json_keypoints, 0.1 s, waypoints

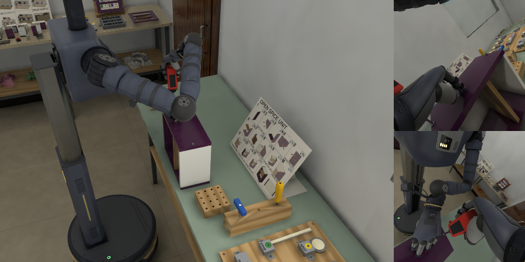R 363 -145 1282, -9 -1 -100, -38 92 3, 24, tips -17 29 116, 21 61 124, 8 74 125, -13 75 122, -28 66 110. L 345 -235 1120, 36 -36 -86, -59 63 -51, 0, tips 14 -48 121, 24 -48 125, 6 -55 127, -10 -41 63, -21 -40 57. Base. Camera -183 -1413 2086, 37 69 -63, 88 -47 1
{"right": {"points": [373.7, -144.1, 1401.5, 371.9, -165.3, 1281.3, 355.0, -124.8, 1282.5], "thumb": [-17.1, 28.7, 115.8], "index": [20.9, 60.7, 123.6], "middle": [8.3, 74.4, 125.2], "ring": [-13.5, 74.9, 122.0], "little": [-28.1, 65.9, 109.6]}, "left": {"points": [301.6, -191.5, 1223.6, 338.7, -228.5, 1115.1, 350.4, -241.1, 1125.3], "thumb": [13.5, -48.1, 121.0], "index": [24.0, -48.4, 125.1], "middle": [6.4, -54.7, 127.1], "ring": [-9.5, -41.1, 63.0], "little": [-21.2, -39.7, 57.0]}, "base": [0.0, 0.0, 0.000]}

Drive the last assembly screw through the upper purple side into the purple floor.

{"right": {"points": [379.2, -145.9, 1389.8, 374.1, -161.5, 1270.1, 364.0, -134.5, 1270.5], "thumb": [17.7, 73.1, 98.3], "index": [19.8, 41.6, 114.9], "middle": [4.3, 54.7, 119.4], "ring": [-12.5, 66.9, 120.0], "little": [-28.0, 65.7, 109.5]}, "left": {"points": [306.8, -193.2, 1211.4, 341.9, -227.8, 1101.5, 353.8, -240.6, 1111.2], "thumb": [15.9, -46.7, 121.8], "index": [22.1, -44.2, 123.1], "middle": [6.4, -46.3, 123.2], "ring": [-9.6, -41.2, 63.2], "little": [-20.9, -39.7, 57.0]}, "base": [0.1, 0.0, 0.000]}
